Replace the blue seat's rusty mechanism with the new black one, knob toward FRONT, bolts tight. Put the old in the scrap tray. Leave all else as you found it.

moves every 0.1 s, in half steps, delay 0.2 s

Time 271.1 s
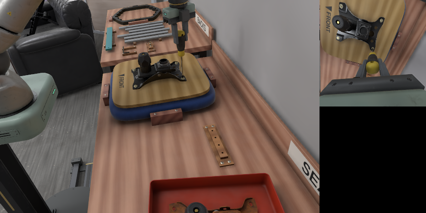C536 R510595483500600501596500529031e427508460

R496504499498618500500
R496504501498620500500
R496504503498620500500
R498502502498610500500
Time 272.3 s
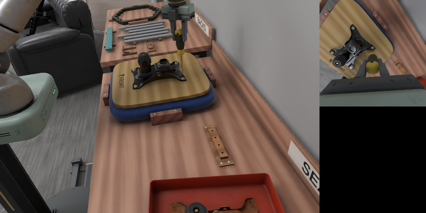C536 R509594483500600500595500469031e425509464

R502498500500382500500
R504500501500382502500
R504500501500382502500
R502500502500384500500
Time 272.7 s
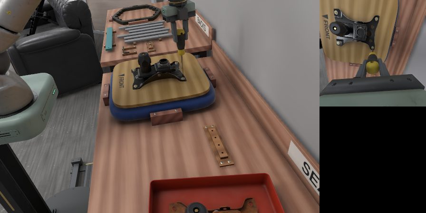C536 R510594483500600500584500555031e428508458

R501500504500384500500
R501500504500382500500
R501500504500384500500
R499498504500384500500
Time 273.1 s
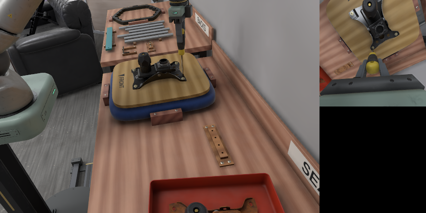C536 R511594484500600500498500600031e430507452

R499500504500382500500
R498500502500382502500
R498500502500382500500
R498500502500382500500
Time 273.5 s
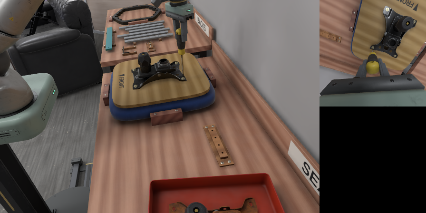C536 R510594485500600500421500561031e433508447

R496500503500382500500
R496500501500384500500
R494500499500384500500
R496500499500382500500
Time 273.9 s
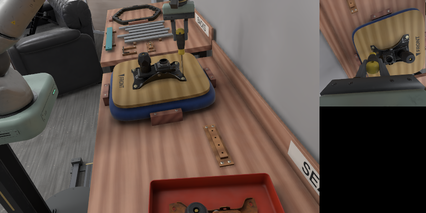C536 R510594485500600500401500487031e435509441

R498498498500382500500
R498498498500384500500
R497500496500382500500
R497502496500382500500
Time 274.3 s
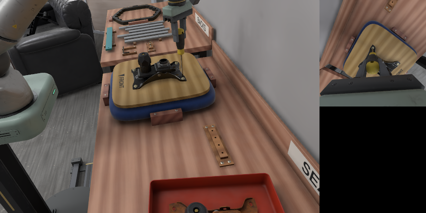C536 R509594485500600500448500414031e437510436

R499500496500382500500
R499500496500392500500e516518469
R500508498500432500500
R500514498
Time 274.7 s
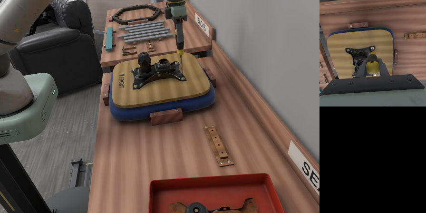C536 R508594484500600500538500408031e440513429

R500510502
R500504500500500502500
hold
hold
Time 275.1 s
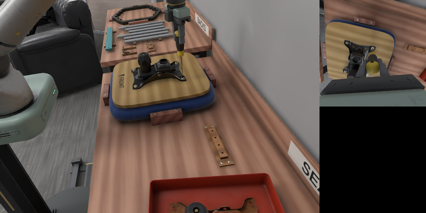C536 R509596484500600500542500409031e441514428

hold
R500504502500550500500
R501504504500600500500
R501504504500618500500
R501504504500620500500
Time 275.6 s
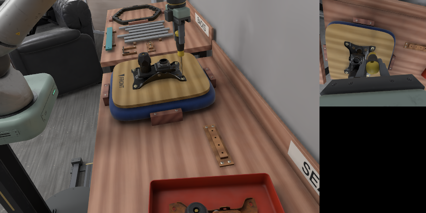C536 R509596484500600500518500402031e440513431

R503504504500620500500
R503504504500620500500
R503504504500620500500
R502504502500620500500
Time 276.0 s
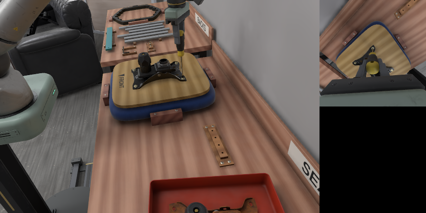C536 R509596484500600500427500432031e437510437

R504504501500620500500
R504504501500620500500
R504504499500620500500
R504504499500622498500
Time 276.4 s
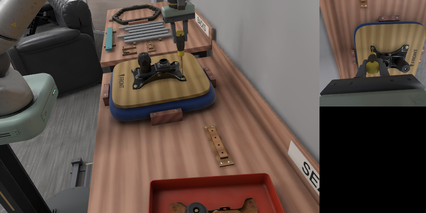C536 R509596485499600500400499503031e435509443

R504504499500622498500
R504504497500620498500
R502504498500620498500
R502504498500620498500
